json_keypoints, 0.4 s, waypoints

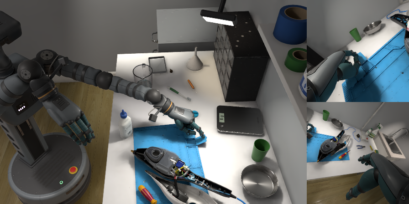R 524 -67 302, 0 0 -100, 100 0 0, 96, tips 15 -12 123, 21 106 124, 4 106 125, -13 107 122, -28 104 102. L 728 296 17, 32 -2 -95, -89 -36 -29, 0, tips 33 -79 95, 29 -109 121, 5 -40 64, -10 -38 59, -22 -37 55. Camera 1066 -396 1027, -41 55 -73, 82 57 -3
{"right": {"points": [524.7, -66.5, 422.3, 466.4, -66.7, 302.4, 582.4, -66.6, 302.1], "thumb": [14.9, -12.0, 123.1], "index": [21.1, 105.6, 124.2], "middle": [3.9, 106.3, 125.3], "ring": [-12.6, 106.7, 121.6], "little": [-28.2, 104.3, 102.2]}, "left": {"points": [689.7, 298.8, 130.6, 719.0, 292.3, 14.0, 736.7, 299.5, 19.8], "thumb": [32.9, -78.5, 94.5], "index": [28.5, -109.4, 121.3], "middle": [5.4, -40.3, 64.1], "ring": [-10.1, -37.9, 58.6], "little": [-22.3, -37.1, 54.9]}}

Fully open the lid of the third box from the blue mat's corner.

{"right": {"points": [524.3, -66.7, 422.3, 466.1, -66.8, 302.5, 582.1, -66.7, 302.2]}, "left": {"points": [689.3, 299.3, 126.7, 719.6, 293.4, 10.3, 737.3, 300.6, 16.2], "thumb": [32.9, -79.1, 95.3], "index": [28.6, -110.3, 121.7], "middle": [5.3, -39.9, 64.1], "ring": [-10.1, -37.6, 58.8], "little": [-21.9, -37.3, 54.9]}}
